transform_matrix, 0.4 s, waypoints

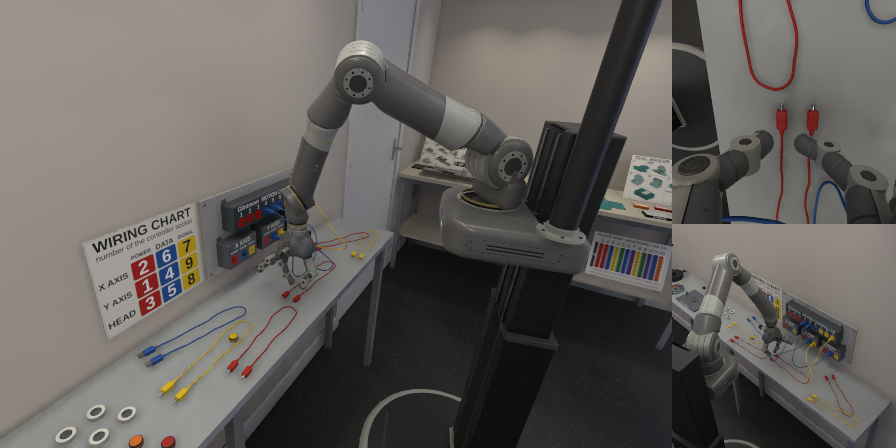R 558 3 894, 0 0 -100, 96 -29 0, 20, tips 0 -23 176, 30 124 157, 0 21 178, -30 125 157. Base. Camera 250 907 1523, 19 -89 -41, -97 -23 6
matrix: 0.286 0.958 -0.001 0.558 0.958 -0.286 0.000 0.003 0.000 -0.001 -1.000 0.894; gripper: 0.020; thumb: 0.000 -0.023 0.176; index: 0.030 0.124 0.157; middle: 0.000 0.021 0.178; ring: -0.030 0.125 0.157
base: 0.000 0.000 0.000

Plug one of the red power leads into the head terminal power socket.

matrix: 0.248 0.969 0.000 0.556 0.969 -0.248 -0.008 0.005 -0.008 0.002 -1.000 0.846; ring: -0.030 0.124 0.157
